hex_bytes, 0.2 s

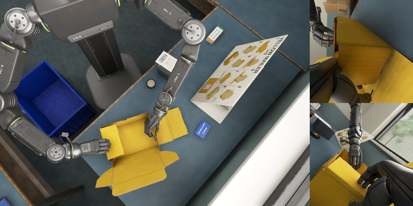R -226 958 67, 45 89 8, 87 -46 21, 34, tips 12 16 105, 18 63 105, 3 63 105, -11 63 102, -24 65 92. L 1 1016 131, 20 77 -61, 93 5 36, 16, tips 12 -25 104, 18 -53 106, 4 -54 105, -11 -54 102, -23 -56 91. Base. Camera 1045, 1 96 26, 100 -1 0

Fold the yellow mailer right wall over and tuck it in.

800800800800800800C2B8008008008008008008008008008008008008008008007C28047F981072D7FECC0800800800800800800800800800800800800800800800800800800
